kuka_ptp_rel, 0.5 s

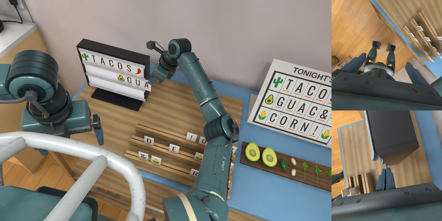R joints 76 37 -50 62 82 -90 -39, 629 -258 196, 24 39 -89, 85 -52 0, 1. L joints 131 15 -83 100 -48 98 -89, 289 -7 380, 0 0 -100, 0 -100 0, 110. Torso joints 418. Base. Camera 15 -124 832, 57 -19 -80, -24 -97 7

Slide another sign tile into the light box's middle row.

R: PTP_REL {A1 1.35, A2 -0.97, A3 -2.27, A4 -1.43, A5 0.92, A6 1.17, A7 0.17}
R: GRIP(0.2)
